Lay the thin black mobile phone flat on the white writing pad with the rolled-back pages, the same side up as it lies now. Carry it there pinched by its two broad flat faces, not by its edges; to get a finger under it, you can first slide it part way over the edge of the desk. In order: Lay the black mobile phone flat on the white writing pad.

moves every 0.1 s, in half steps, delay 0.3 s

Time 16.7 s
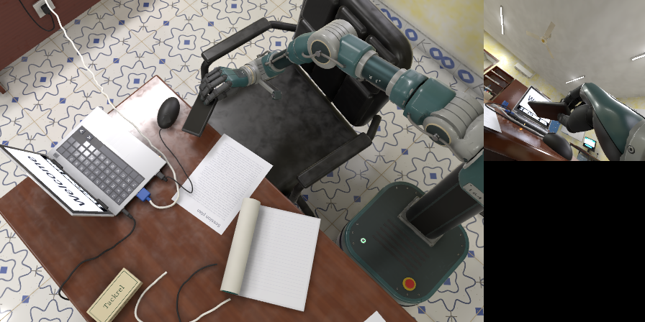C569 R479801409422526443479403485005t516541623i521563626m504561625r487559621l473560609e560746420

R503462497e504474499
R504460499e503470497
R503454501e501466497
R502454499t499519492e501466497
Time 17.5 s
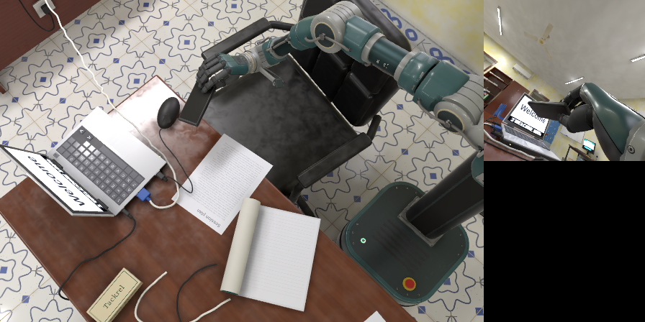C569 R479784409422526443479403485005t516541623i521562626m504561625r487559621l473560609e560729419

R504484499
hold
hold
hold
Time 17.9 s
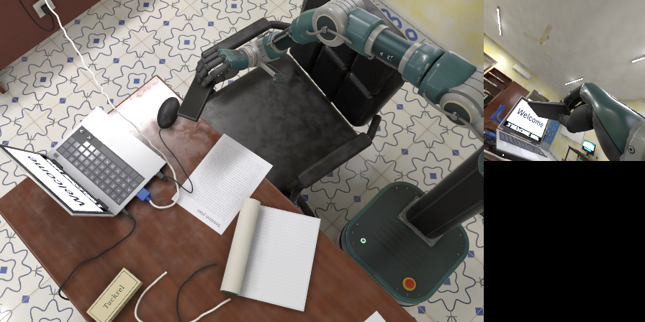C569 R479778409422526443479403485005t516541623i521562626m504561625r487559621l473560609e561724419

hold
R508496487503500501500t498518492r501496499
R514496472504498501500
R525494452506494500500
R532494437511492501500
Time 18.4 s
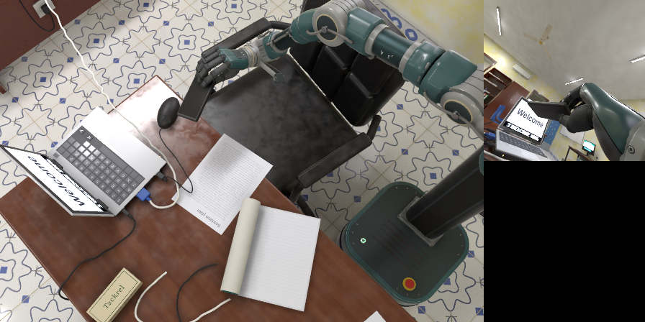C569 R480779409422526443479403485005t516541623i521562625m504561625r487559621l473560609e560723419

R543496417513490500500
R549496404515488501500
R552498395517486501500
R552498395517486501500
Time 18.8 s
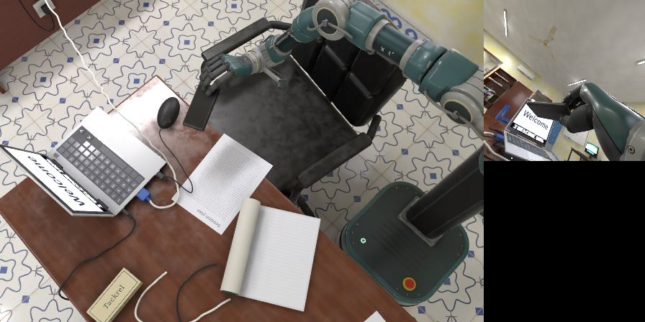C569 R486778397424530442480405477005t515541623i521562625m504561625r488560622l473560609e559715420

R552500393516486499500
R552500395517486501500
R552500393517486501500
R554504394517486501500
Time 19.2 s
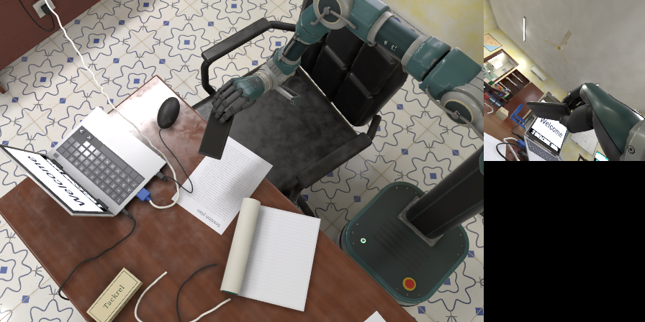C569 R496778376430537439482408465005t515541623i521562625m504561625r488560622l473560609e559707420

R552506393516486499500
R552508393516486499500
R552510393517486501500
R552514395517486501500
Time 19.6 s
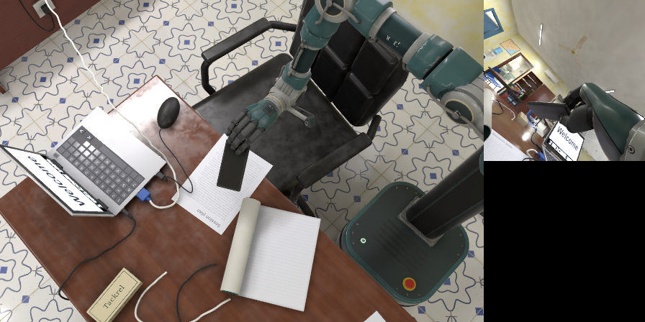C569 R506779355435544438486413452005t515541623i521562625m504561625r488560622l473560609e559704420

R552516395517486501500m501493497r501494498
R552520395516486499500
R550526396516488499500
R547532399516488499500
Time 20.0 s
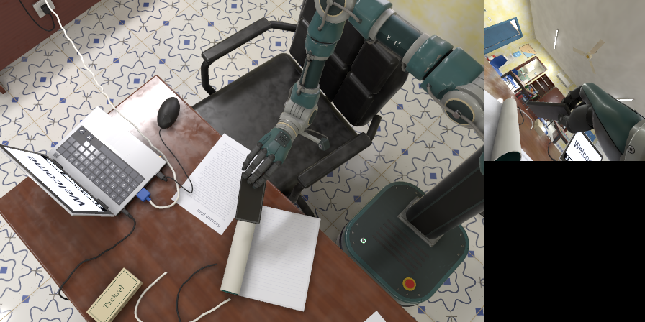C569 R515782336440550438491418443005t515541623i521562625m504561625r488560622l473560609e559707420

R543536413515488500500
R536538430513490500500
R526536450
R518530465
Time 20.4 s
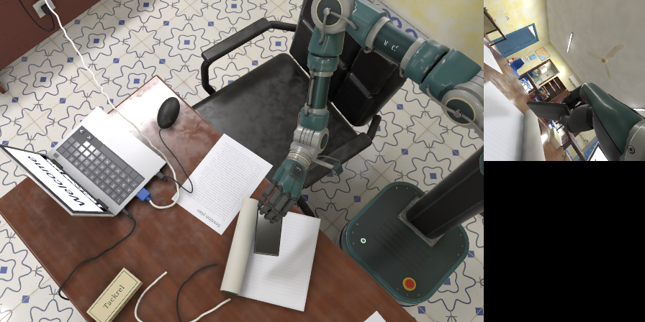C569 R525787316446558439496426433005t515541623i521562625m504561625r488559622l473560609e558719418

R511518482500498500500
hold
hold
Rt499517493
